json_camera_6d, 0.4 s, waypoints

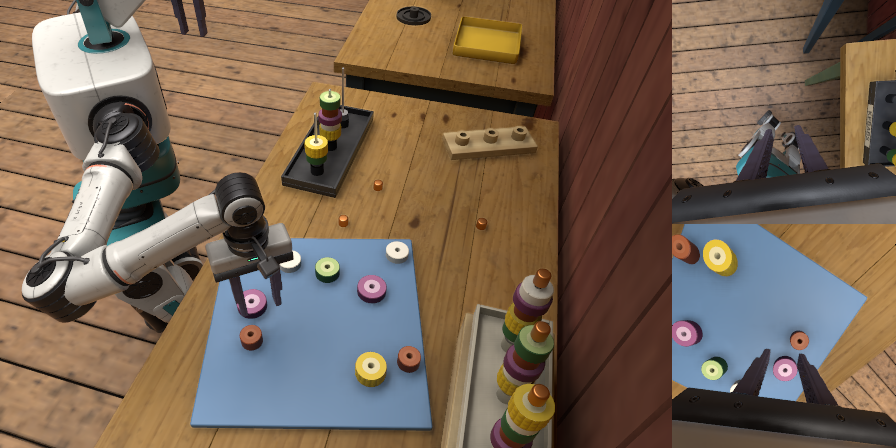R -137 140 935, 0 68 74, -93 27 -24, 51. L -361 -494 1321, 1 68 74, 97 16 -16, 40. Base. Camera 870, 0 -68 -73
{"right": {"position": [-0.137, 0.140, 0.935], "rotation": [0.361, 0.685, -0.633, -0.933, 0.267, -0.242], "gripper": 0.051}, "left": {"position": [-0.361, -0.494, 1.321], "rotation": [0.226, -0.718, 0.658, 0.974, 0.159, -0.161], "gripper": 0.040}, "base": [0.000, 0.000, 0.000]}

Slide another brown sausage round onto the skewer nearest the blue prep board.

{"right": {"position": [-0.155, 0.180, 0.927], "rotation": [0.360, 0.682, -0.637, -0.933, 0.265, -0.245], "gripper": 0.051}, "left": {"position": [-0.361, -0.494, 1.321], "rotation": [0.226, -0.718, 0.658, 0.974, 0.159, -0.162], "gripper": 0.040}, "base": [0.000, 0.000, 0.000]}
